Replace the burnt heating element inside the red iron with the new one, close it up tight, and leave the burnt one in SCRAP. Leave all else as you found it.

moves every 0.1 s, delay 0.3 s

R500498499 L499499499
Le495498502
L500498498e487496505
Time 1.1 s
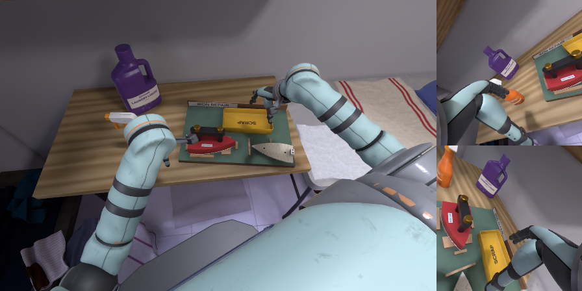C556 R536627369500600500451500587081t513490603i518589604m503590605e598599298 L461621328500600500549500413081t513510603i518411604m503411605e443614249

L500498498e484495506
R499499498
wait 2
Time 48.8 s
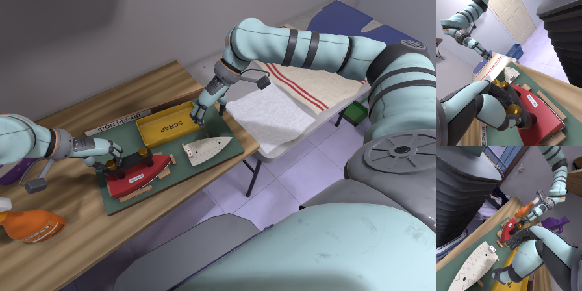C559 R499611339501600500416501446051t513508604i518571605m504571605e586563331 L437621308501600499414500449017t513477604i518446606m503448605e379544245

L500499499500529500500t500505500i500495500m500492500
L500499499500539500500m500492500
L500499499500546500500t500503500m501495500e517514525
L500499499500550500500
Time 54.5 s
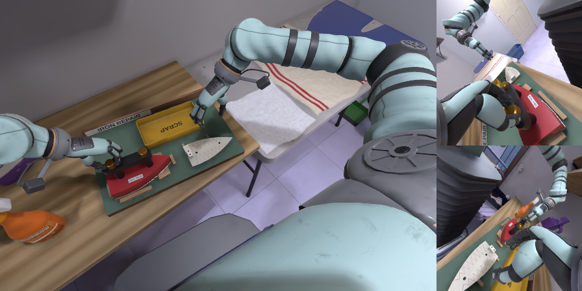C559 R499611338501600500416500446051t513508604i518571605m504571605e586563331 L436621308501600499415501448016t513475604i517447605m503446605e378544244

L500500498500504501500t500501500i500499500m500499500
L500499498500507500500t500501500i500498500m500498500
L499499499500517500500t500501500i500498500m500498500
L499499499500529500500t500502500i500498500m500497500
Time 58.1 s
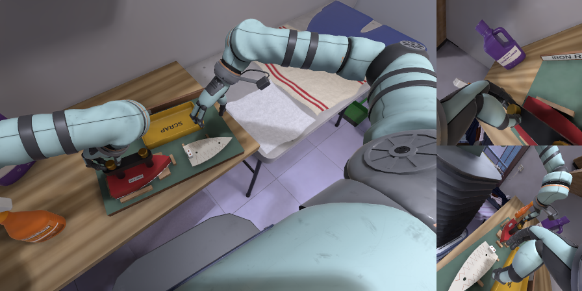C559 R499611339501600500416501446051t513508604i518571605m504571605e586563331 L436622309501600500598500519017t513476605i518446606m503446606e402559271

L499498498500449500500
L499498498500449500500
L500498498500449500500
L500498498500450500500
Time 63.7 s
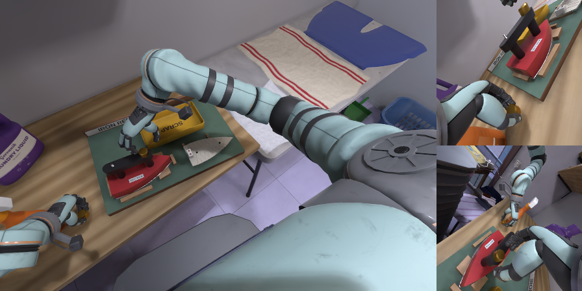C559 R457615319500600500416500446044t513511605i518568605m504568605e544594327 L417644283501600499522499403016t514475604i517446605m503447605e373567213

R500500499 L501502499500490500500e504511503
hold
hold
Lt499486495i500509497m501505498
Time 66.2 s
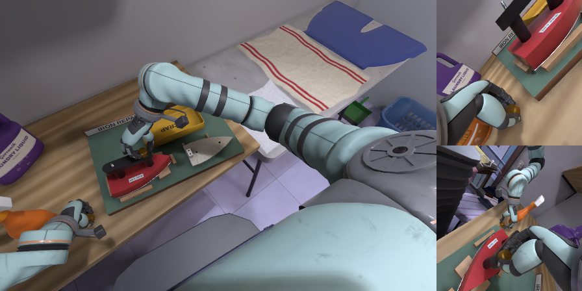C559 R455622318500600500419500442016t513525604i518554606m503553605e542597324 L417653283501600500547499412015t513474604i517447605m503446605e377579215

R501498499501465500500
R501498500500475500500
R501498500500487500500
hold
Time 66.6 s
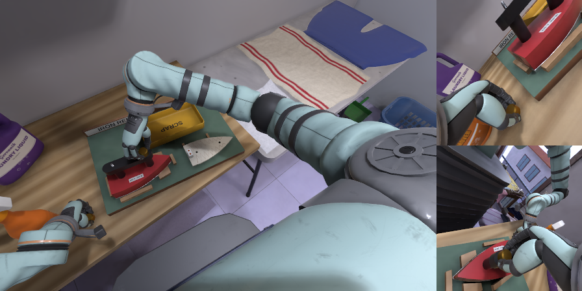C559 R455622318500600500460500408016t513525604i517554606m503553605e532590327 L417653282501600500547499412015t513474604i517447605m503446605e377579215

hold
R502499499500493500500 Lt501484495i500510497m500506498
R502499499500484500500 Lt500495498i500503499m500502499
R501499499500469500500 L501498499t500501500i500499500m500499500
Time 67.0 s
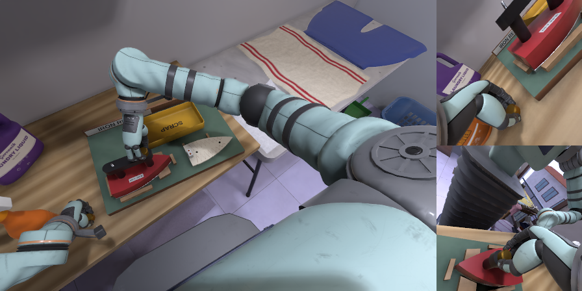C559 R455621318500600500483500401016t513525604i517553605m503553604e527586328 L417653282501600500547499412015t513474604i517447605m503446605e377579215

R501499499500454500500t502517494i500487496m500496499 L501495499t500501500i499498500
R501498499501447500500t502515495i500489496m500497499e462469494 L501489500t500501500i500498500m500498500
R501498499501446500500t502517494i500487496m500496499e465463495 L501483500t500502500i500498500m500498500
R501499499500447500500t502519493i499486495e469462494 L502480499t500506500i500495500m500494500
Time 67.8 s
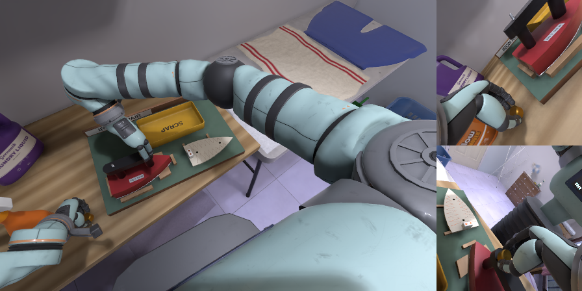C559 R455622318500600500579500438016t513525604i518553605m503552605e506567326 L417647282501600500547499412024t512479604i518443605m503442605e376576214

R502499499500446500500e499486502
R503499499500446500500e508494507
R503499499500448500500
R503499499500458500500
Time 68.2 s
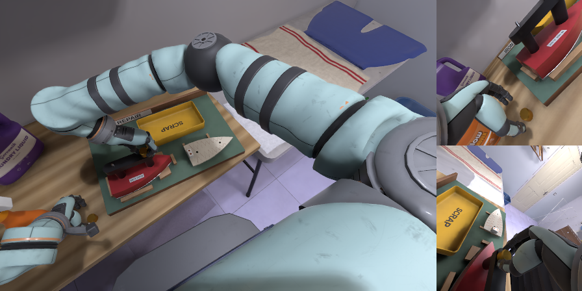C559 R455622318500600500599500515015t513525604i517553605m503552605e500556324 L417644282501600500547499412047t512491604i518431606m503431605e376575214

R503498499500470501500
R502499500500484501500
R502499500
hold
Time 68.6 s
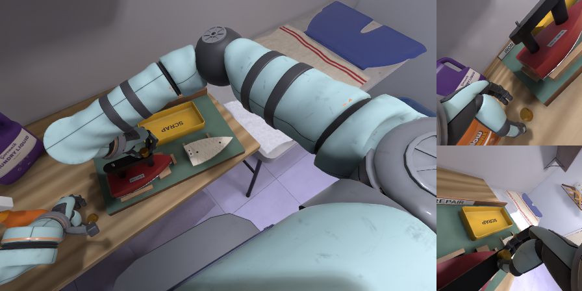C559 R456622318501600500562499579015t514524604i517553605m503552605e505558328 L417644283501600500547499412048t512491604i518431605m503430605e376575215

hold
Rt500516495i500489496
R502499500500502501500t500505499i500496499m500499500
R502499499500504501500t500499500i500501500m500501500
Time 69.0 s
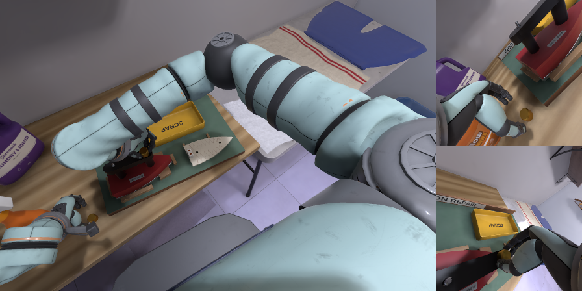C559 R455622318501600500550499587015t514524604i517553605m503552605e508560329 L417644283501600500547499412048t512491604i518431605m503430605e376575215

R502499499500508501500t500499500i500502500m500502500
R502499500500526501500t500499500i500502500m500502500
R502499500500545500500t500498500i500502500m500503500
R501498499500553500500t500496500i500506500m500506500
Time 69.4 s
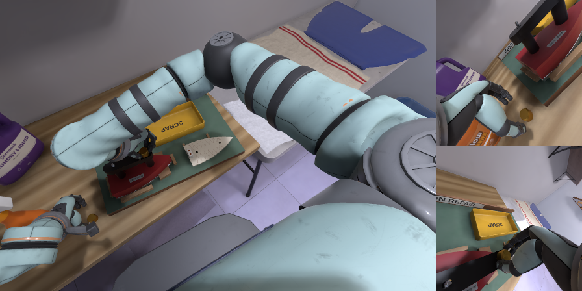C559 R455622318500600500553499585018t514523605i518554606m503552605e507560329 L417644283501600500547499412048t512491604i518431605m503430605e375575214

R500498499500555501500t500496499m500506500
R501498500500555501500t500498500
R502498500500554501500
R502498500500554501500m500501500e507506506
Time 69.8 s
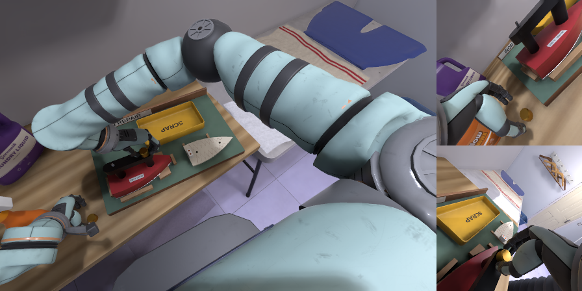C559 R456622318500600500594499534026t513519605i518558606m503557605e500552325 L417644283501600500547499412048t512491604i518431605m503430605e376575215

R502498500500554500500e517515512
R501499499499553500500e525521516
R502499499500553501500e533523520
R502499500500554500500
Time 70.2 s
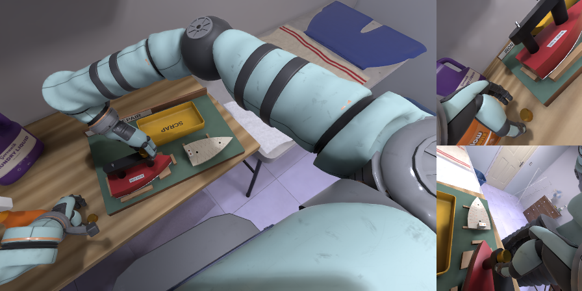C559 R455622318500600501588501453031t513517605i518561606m503560605e500551325 L417644283501600500547499412048t512491604i518431605m503430605e376575214

R502499500500554500500
R502499500500554501500
R502498499500553501500
R502499499500553501500
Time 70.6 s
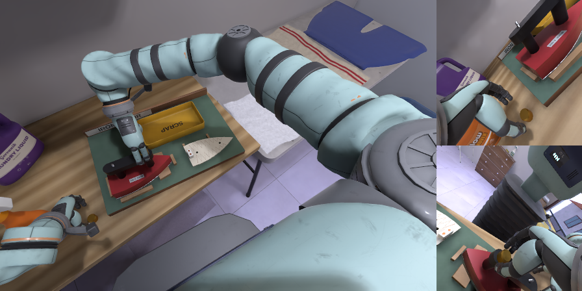C559 R455622318501600500525500403031t513517605i518561606m503560605e514559333 L417644282501600500547499412048t512491604i518431605m503430605e375575214

R501499500501552501500
R501499499500546501500
R501498498500538502500
R501498498500527502500
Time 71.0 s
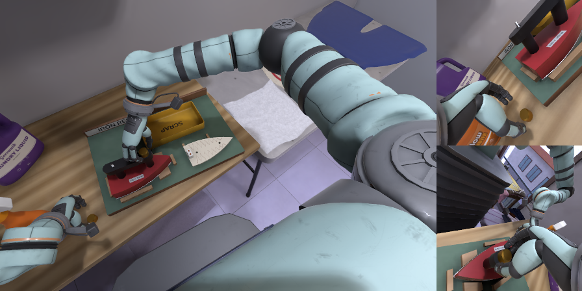C559 R455622318501600500445501416031t513517605i518561606m503560605e533560340 L417644282501600500547499412048t512491604i518431605m503430605e375575214

R501498498500517501500
R501499499500508500500
hold
hold
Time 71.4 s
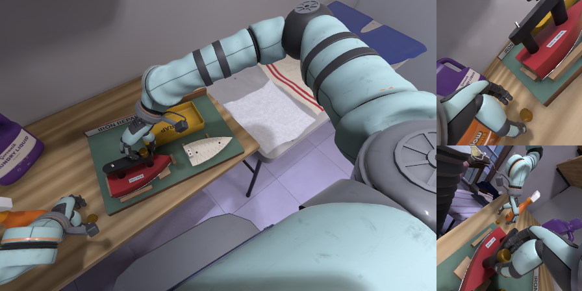C559 R455622318500600500411500454031t513517605i518561606m503560605e542554342 L416644282501600500547499412048t512491604i518431605m503430605e375575214

R502499498t499504500i500497500m501498501
Rt499506500i500494500m501492501
R502498499500498500500t500506500m500495500
R501498499500494500500t500506500i500494500m500494500
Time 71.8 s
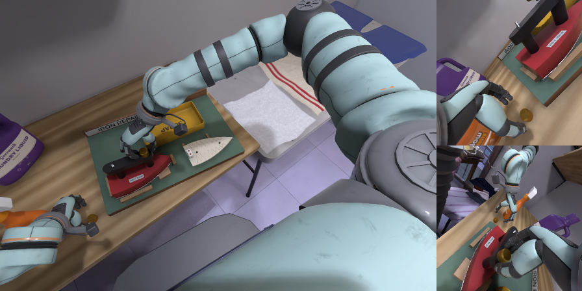C559 R455622318500600500409500457031t513518605i518561606m503560605e543552342 L416644282501600500547499412048t512491604i518431605m503430605e375575214

R501499499500484500500t500505500i500499500m500498499
R501499500500472500500t500501499i500498499m500498499
R502499500500462500500t500506498i500495498m500497498
R501499499500454500500t501511496i499491497m500495498
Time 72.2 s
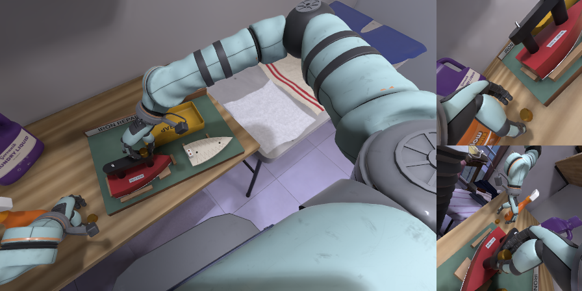C559 R455622318500600500413500451019t513524605i518555606m503555606e543553343 L417644282501600500547499412048t512491604i518431605m503430605e375575214

R501499499500449500500t501514496i499489497m500493498
R501498499500447500500
R501498498501447500500i500491498e452497485
R501498498501446500500i500492498m501495498
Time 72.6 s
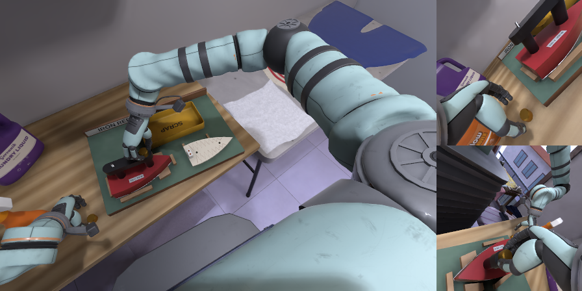C559 R455622318500600500458500409016t513526604i518554605m503555605e535560340 L416644282501600499547499412048t512491604i518431605m503430605e375575214

R501498499501446499500
R501498498501446499500
R501498498501446500500
R502498498501446500500
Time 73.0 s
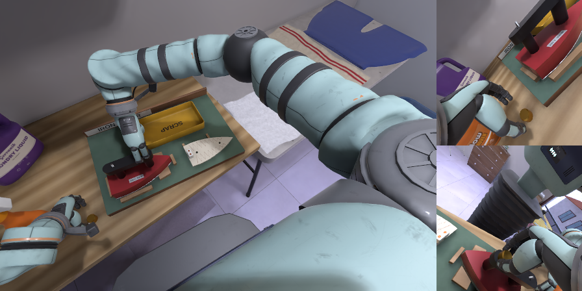C559 R456622318499600499537499407015t514525605i518552605m503553605e517560334 L417644282501600499547499412048t512491604i518431605m503430605e375575214

R502498498502446500500t498515495m500497499e482494487
R502498498502445500500e488490492
R502498498501445500500e493488497
R502498499501446500500e499490502
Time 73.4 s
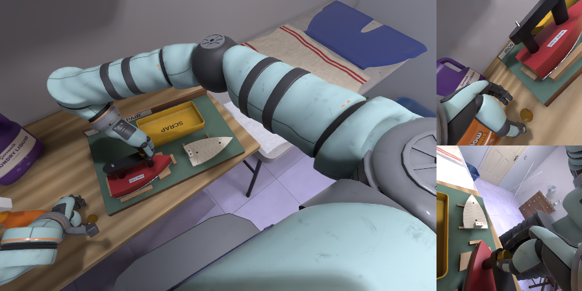C559 R456622318500600499593500464016t515525605i518552605m504553605e503559326 L417644282501600499547499412048t512491604i518431605m503430605e376575214

R502499499501446500500e506495506
R503499499501448500500
R503498499500458500500
R503498499500470501500
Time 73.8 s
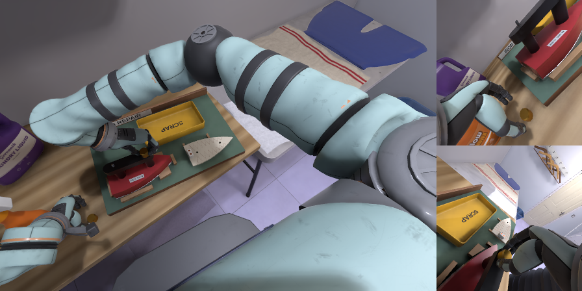C559 R456621318500600500589500545015t514525604i518553605m503553605e501555325 L417644282501600500547499412048t512491604i518431605m503430605e376575214

R503499499501483501500
hold
Rt497514495m500496498
hold
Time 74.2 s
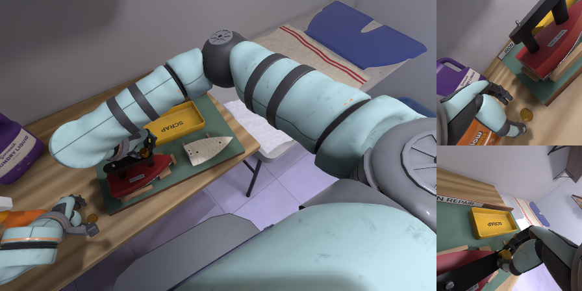C559 R456621318501600500552500586015t514525604i518553605m503553605e507559329 L417644282501600500547499412048t512491604i518431605m503430605e376575214

Rt498511497i499494498m500497499
R503498500500501501500t500504499i500498499m500499499
R503498500500502501500t501500500i500501500m500501500
R504499499500504501500t500499500i500501500m500501500
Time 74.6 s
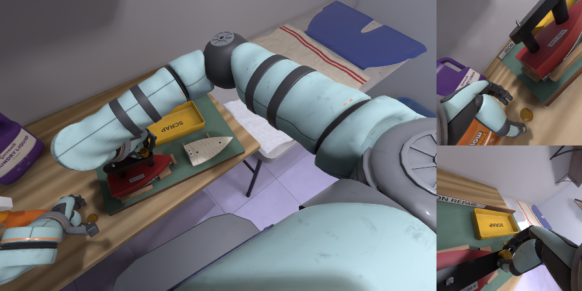C559 R456621318501600500549499587016t514525604i518553605m503554605e508560329 L417644282501600500547499412048t512491604i518431605m503430605e376575214

R503498499500508501500t499498500i500502500m500502500
R502499499501526501500t499498500i500502500m500503500
R502499500501545500500t499495500i500505500m500506500
R501498500500553500500t498494500
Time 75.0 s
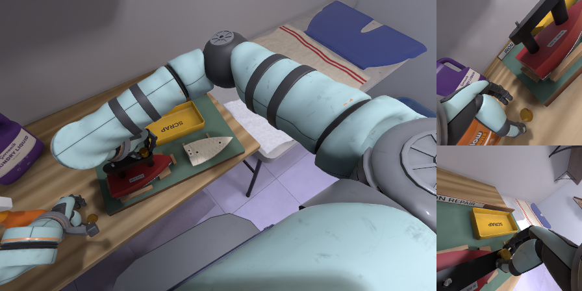C559 R456621318501600500553500585019t515523605i518555605m503555605e507559329 L417644282501600500547499412048t512491604i518431605m503430605e376575214

R501498500500554501500
R502498500500554501500t499499500i499501500
R502498500500554500500
R502498500500554500500
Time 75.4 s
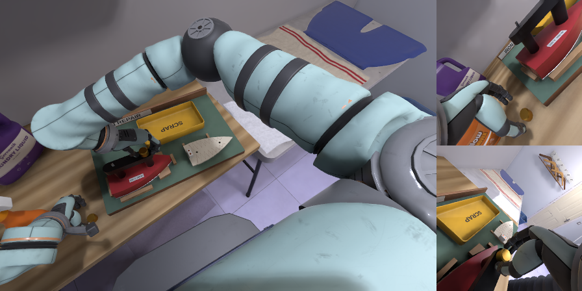C559 R456622318500600500594500533030t514518605i518560606m503560605e500552325 L417644282501600500547499412048t512491604i518431605m503430605e376575215

R502498499500553501500e517513513
R501499499500553501500e528524518
R502499500500553500500e534524519
R503499500499554500500e540521520
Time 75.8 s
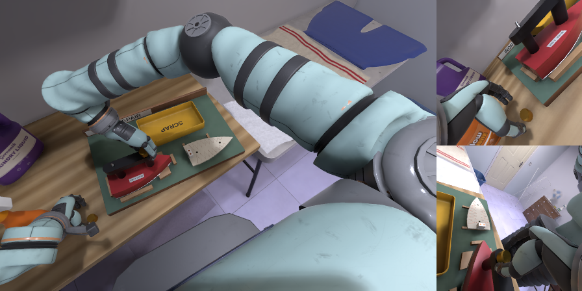C559 R456621318500600501588500453031t513518605i517560605m503561605e499550324 L417644282501600500547499412048t512491604i518431605m503430605e376575214

R502499500500554501500
R502499500500554501500
R502499499500553501500
R502499499500553501500
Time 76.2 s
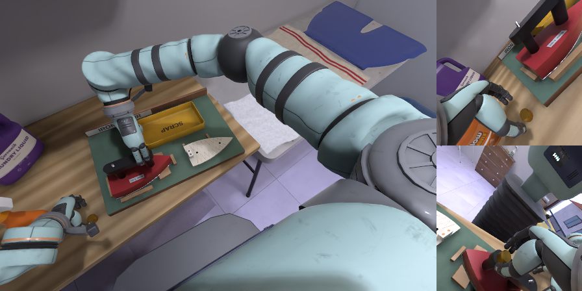C559 R456622318501600500525500403030t513518605i517560605m503561605e514560333 L417644282501600500547499412048t512491604i518431605m503430605e375575214

R502499499500552501500e539492510
R502498499500546501500
R501498499500538501500
R501498498500527501500
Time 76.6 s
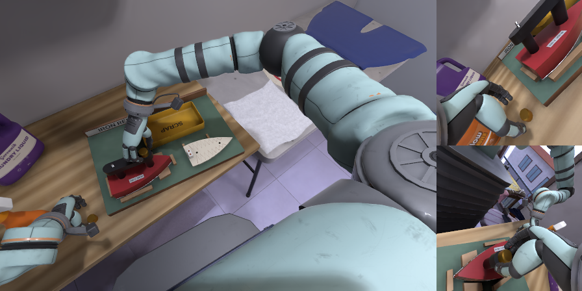C559 R455622318501600500446501416030t513518605i517560605m503561605e534561340 L416644282501600500547499412048t512491604i518431605m503430605e375575214

R501498498500517501500e503487502
R501499498500508501500
R501499499
hold
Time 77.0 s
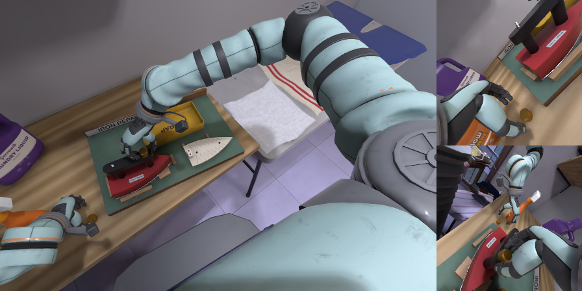C559 R455622318500600500411500454030t513518605i517560605m503561605e542554342 L416644282501600500547499412048t512491604i518431605m503430605e375575214

hold
R501499499t499504500i500497500m500497500
Rt499506500i500494500m500491500
R501499499500498499500m500495500
R501499499500494499500t500505500i500494500m500494500
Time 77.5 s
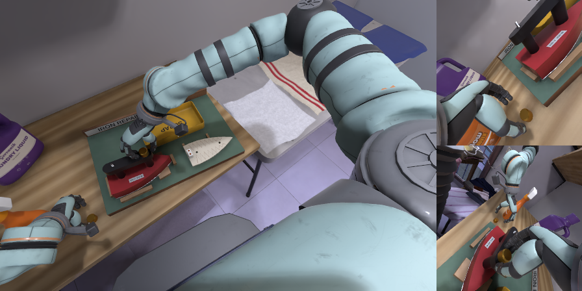C559 R455621318500600500410500457030t513518605i517560605m503561605e543552342 L417644282501600500547499412048t512491604i518431605m503430605e375575214

R501499500500484500500t500505500i500499500m500499500
R501499500500472500500t500501500i500498500
R501499499500462500500t501505498i500494498m501498499
R501499499500454500500t501511496i500490497m501495498
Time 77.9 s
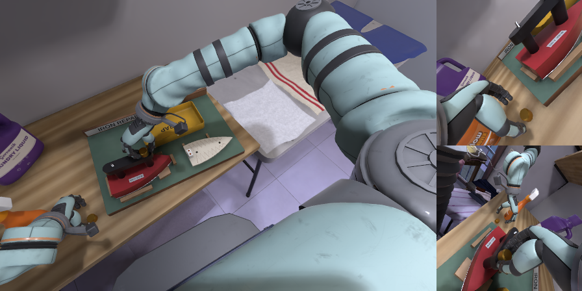C559 R455622318501600500411500454019t512523605i517556606m503555606e542552342 L417644282501600500547499412048t512491604i518431605m503430605e375575214

R501499499500449500500t501514495i500489496m500494497
R501498499500447500500
R501498499500446500500t501514496i499490497m500495498e453498484
R501498498501446500500
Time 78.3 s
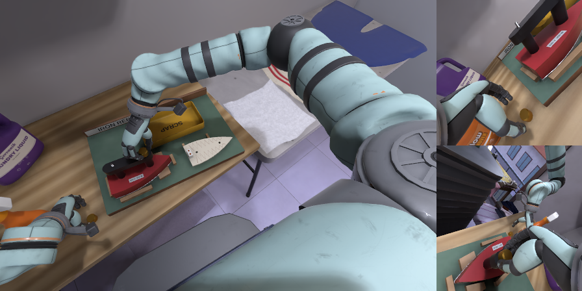C559 R455622318501600500449500414017t513524604i518554605m504554605e535560340 L416644282501600499547499412048t512491604i518431605m503430605e375575214

R501498498501446500500t502515496
R502498498501446500500
R502498499501446500500
R502498499501446499500
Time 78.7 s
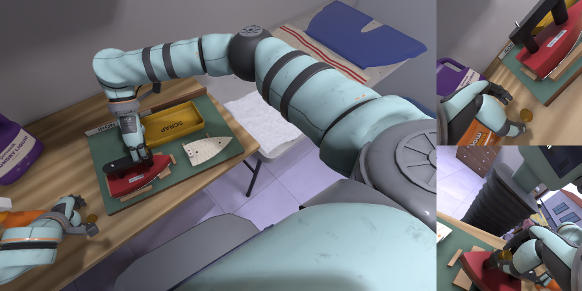C559 R455622318500600500527500404016t513524604i517553605m503553605e516560334 L417644282501600499547499412048t512491604i518431605m503430605e375575214

R502498499502446500500e482493487
R502498499502446500500t499516495m500498499e488487492
R502498499501446500500e494485497
R502498499501446500500e500491502
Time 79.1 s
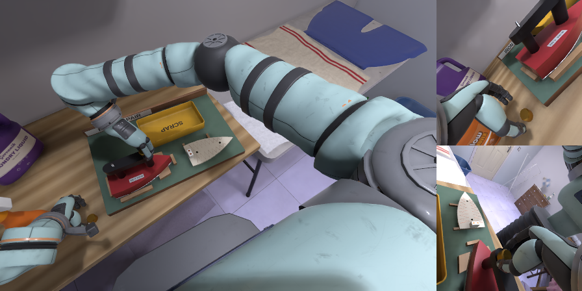C559 R456621318500600499589500455016t514524605i517553605m503552604e503559326 L417644282501600499547499412048t512491604i518431605m503430605e376575214

R503498499501446500500e507497506
R503498499501447500500
R503498499501457501500
R503498499501470501500
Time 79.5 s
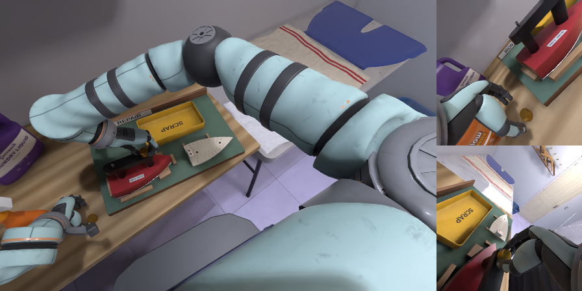C559 R455622318500600499594500535016t514524604i517553605m503552604e500555324 L417644282501600499547499412048t512491604i518431605m503430605e376575214

R502498499501484501500
hold
R503498499500499500500
hold
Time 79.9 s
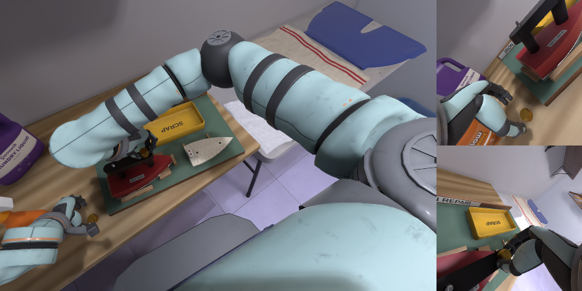C559 R455622318501600500554500584016t514524604i517554605m503552604e507559329 L417645282501600500547499412048t512491604i518431605m503430605e376575214

Rt498515496m501497500
Rt498511497i500492498m501498500
Rt499504499i500497499m500499499
R503498500500502501500t500499500i500501500m499500499
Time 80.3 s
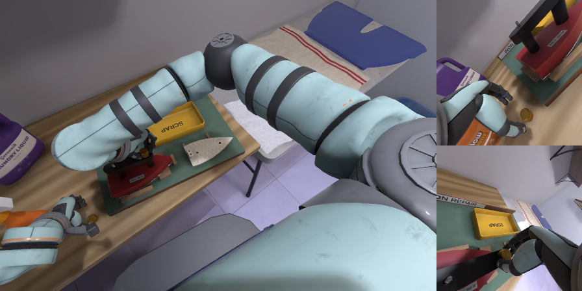C559 R455622318501600500549500587016t514525604i517554605m503552604e508560329 L417645282501600500547499412048t512491604i518431605m503430605e376575214

R503498500500504501500t500499500m499501500
R502498499501509501500t500498500i499502500m500502500
R502499500501526501500t500498500i500502500m500503500
R501499500500544501500t500495500i500506500m500506500
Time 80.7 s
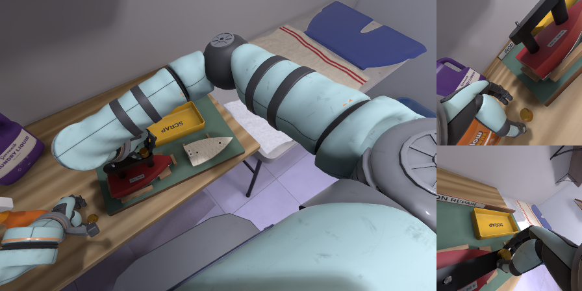C559 R456622318501600500550500587018t514523605i518555606m503553605e507560329 L417645282501600500547499412048t512491604i518431605m503430605e376575214

R500498500500553500500t499495500i500505500m500506501
R501498500500555500500t499497500i500503500
R502498500500554501500t499499500
R502498500500553501500
